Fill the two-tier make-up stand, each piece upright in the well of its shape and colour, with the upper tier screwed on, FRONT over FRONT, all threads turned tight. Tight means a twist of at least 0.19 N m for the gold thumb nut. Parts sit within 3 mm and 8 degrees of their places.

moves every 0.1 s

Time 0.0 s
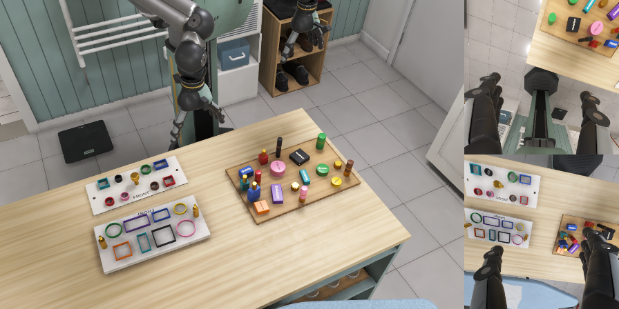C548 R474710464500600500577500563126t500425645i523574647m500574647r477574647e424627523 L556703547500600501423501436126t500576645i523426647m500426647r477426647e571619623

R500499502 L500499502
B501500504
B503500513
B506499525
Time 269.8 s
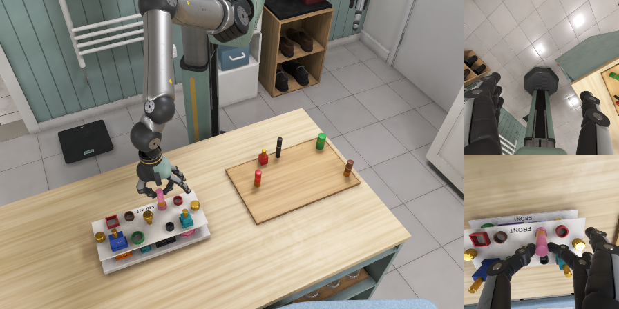C548 R447746433501600500593499536015t500483644i523577645m500516646r477578645e451639505 L613703603500600501476501403126t500576645i523426647m500426647r477426647e580619672

R499505501
R499504502
R499503502
R499502501
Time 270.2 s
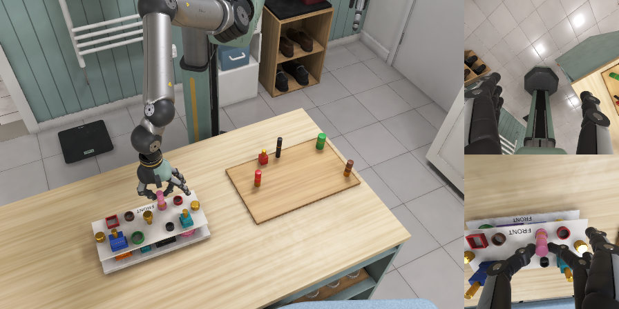C548 R446749433501600500593499536015t500483644i523577645m500516646r477578645e450641504 L613703603500600501476501403126t500576645i523426647m500426647r477426647e580619672

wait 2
Rt500511496r500499500
Rt500505498m500491497
Rt500499500m500500501r500501500
Rm500501500r500501500
Rt500499500
Rm500501499
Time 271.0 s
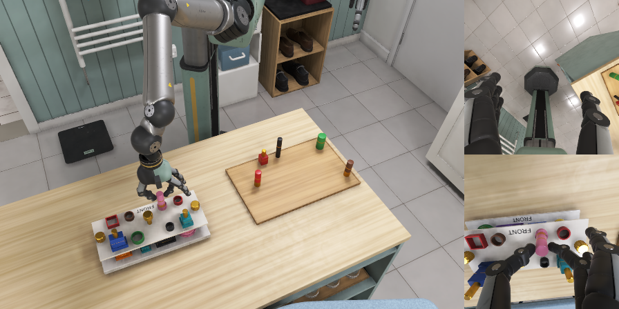C548 R446749433501600500593499536019t500481644i523577645m500518647r477579645e450641504 L613703603500600501476501403126t500576645i523426647m500426647r477426647e580619672

Rt500499500
Rt500496500m500504500
R500499502m500503500
Ri500505498m500503500r500504498
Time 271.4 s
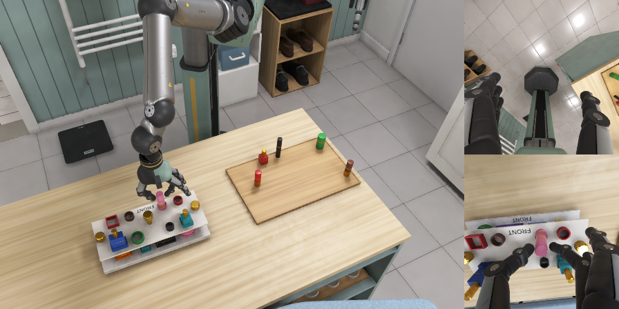C548 R447749433501600500593499536025t500478644i523577645m500521646r477579645e450641504 L613703603500600501476501403126t500576645i523426647m500426647r477426647e580619672

Ri500513493m500502500r500514492
R499490501t500499500i500514492r500518489
R499477501i500514492r500515490
R506470506t500499500i500512492r500512492
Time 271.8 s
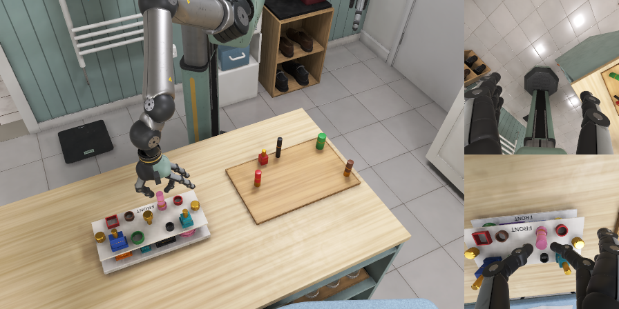C548 R447743433501600500593499536027t500477644i523594636m500522646r477595635e451638506 L612703603500600501476501403126t500576645i523426647m500426647r477426647e580619672

R518471514i500510493r500508494
R529480523i500507494
R537495528r500503498e499486515
R542503530
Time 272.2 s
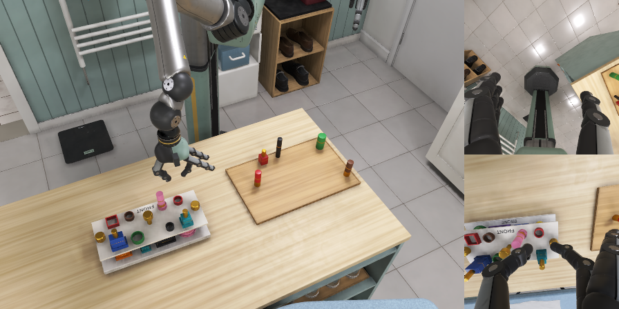C548 R461737443501600500593499536028t500476644i523600631m500522646r477602630e451630513 L613703603500600501476501403126t500576645i523426647m500426647r477426647e580619672

R542505530i500503497
R543505531
R542505531r500502498
R542505532e493506500
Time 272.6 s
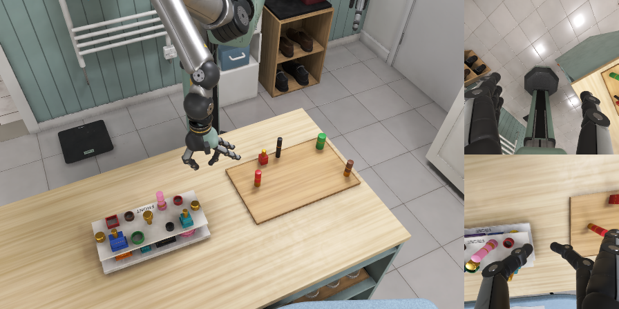C548 R480740457501600500593499536028t500476644i523600631m500522646r477601631e449628517 L613703603500600501476501403126t500576645i523426647m500426647r477426647e580619672

R542504531500500500500e485519494
R543505531e482529486
R542505530e491526482
R542504530e504516481
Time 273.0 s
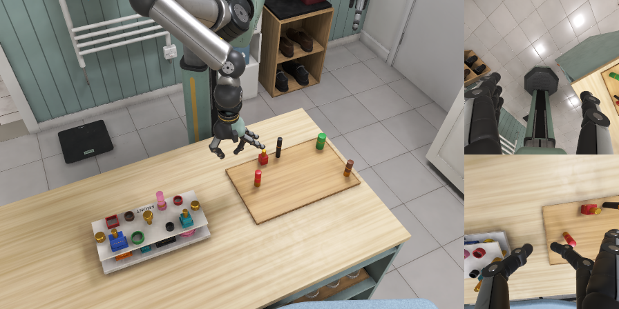C548 R500742470501600499593499536028t500476644i523600631m500522646r477601631e444638513 L612703603500600501476501403126t500576645i523426647m500426647r477426647e580619672

R543504531
R543505531500499500500
R543505531
R542505531500500500500e529507474
